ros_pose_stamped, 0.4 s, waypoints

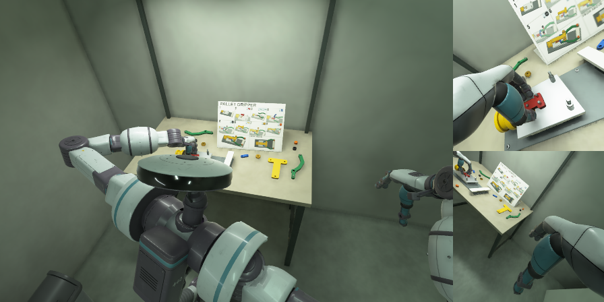R 528 -499 385, 0 0 -100, 81 59 1, 119, tips 21 -14 152, 30 130 154, 6 130 155. L 579 487 66, 2 -2 -100, -91 -41 -1, 35, tips 21 -29 154, 34 -84 155, 9 -85 154. Base. Camera -159 -375 1075, 58 46 -67, 58 -81 -6
right_pose: {position: {x: 0.5277, y: -0.4993, z: 0.3846}, orientation: {x: 0.452, y: 0.892, z: 0.002, w: 0.002}}
right_gripper: {position: 0.1190}
right_thumb: {thumb_x: 0.0213, thumb_y: -0.0136, thumb_z: 0.1519}
right_index: {index_x: 0.0299, index_y: 0.1296, index_z: 0.1536}
right_middle: {middle_x: 0.0058, middle_y: 0.1303, middle_z: 0.1545}
left_pose: {position: {x: 0.5793, y: 0.4867, z: 0.0657}, orientation: {x: 0.839, y: -0.544, z: 0.013, w: 0.004}}
left_gripper: {position: 0.0346}
left_thumb: {thumb_x: 0.0207, thumb_y: -0.0294, thumb_z: 0.1537}
left_index: {index_x: 0.0335, index_y: -0.0841, index_z: 0.1551}
left_middle: {middle_x: 0.0086, middle_y: -0.0848, middle_z: 0.1542}
base: {forward: 0.0000, left: 0.0000, turn_left: 0.000}

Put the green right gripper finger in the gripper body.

right_pose: {position: {x: 0.5277, y: -0.4992, z: 0.3845}, orientation: {x: 0.456, y: 0.890, z: 0.002, w: 0.002}}
right_thumb: {thumb_x: 0.0212, thumb_y: -0.0135, thumb_z: 0.1519}
right_index: {index_x: 0.0300, index_y: 0.1295, index_z: 0.1536}
right_middle: {middle_x: 0.0057, middle_y: 0.1302, middle_z: 0.1545}
left_pose: {position: {x: 0.5791, y: 0.4868, z: 0.0662}, orientation: {x: 0.839, y: -0.545, z: 0.013, w: 0.005}}
left_gripper: {position: 0.0311}
left_thumb: {thumb_x: 0.0217, thumb_y: -0.0313, thumb_z: 0.1532}
left_index: {index_x: 0.0335, index_y: -0.0833, index_z: 0.1548}
left_middle: {middle_x: 0.0087, middle_y: -0.0844, middle_z: 0.1543}
